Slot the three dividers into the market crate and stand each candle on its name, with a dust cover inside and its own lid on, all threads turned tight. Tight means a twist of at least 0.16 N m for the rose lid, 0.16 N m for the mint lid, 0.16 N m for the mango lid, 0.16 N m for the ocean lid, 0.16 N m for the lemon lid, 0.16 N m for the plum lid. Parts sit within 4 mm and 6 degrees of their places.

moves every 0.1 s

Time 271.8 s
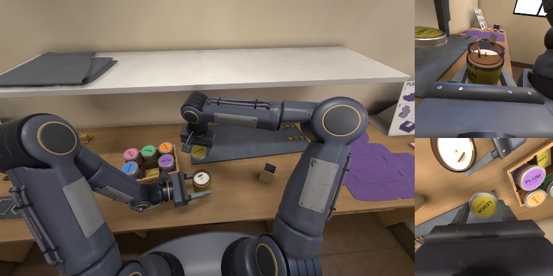C547 R491618340499599510402497520066e566552310 L500634317595514529529500404066e425550292 E492546

R505478447494490499500
R506490444494490499500
R506501450494492499500
R504506462495494500500
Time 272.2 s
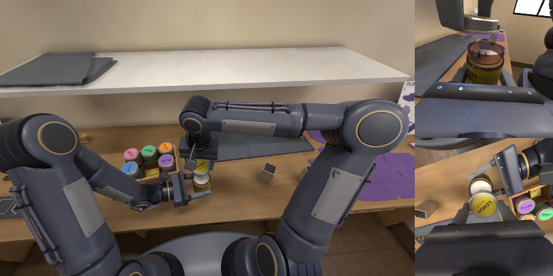C547 R494613319500600503400500506066e570547301 L500634317595514529529500404066e425550292 E492546

R502508478
R501506492499499500500
R500504499
hold
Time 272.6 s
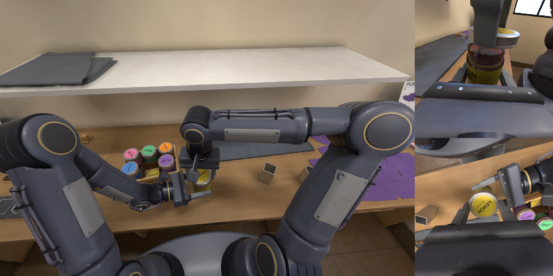C547 R494616314500600500400500503066e570547300 L500634317595514529529500404066e425550292 E492546

R500499499
hold
hold
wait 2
R501502503
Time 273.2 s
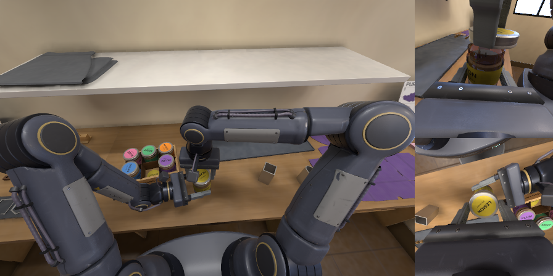C547 R494616314500600500400500504066e570547300 L500634317595514529529500404066e425550292 E492546

R501505506
R500506505
R500506501
R500506499
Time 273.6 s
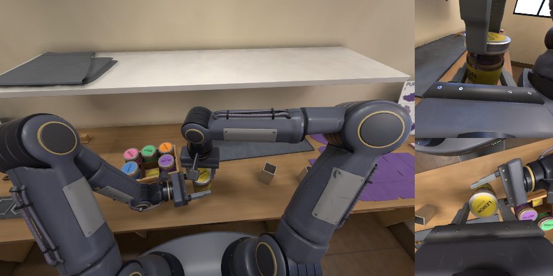C547 R494619316500600500400500504066e570548301 L500634317595514529529500404066e425550292 E492546

R500507499
R500507499
R500506499500504500500
R500503499500522500500
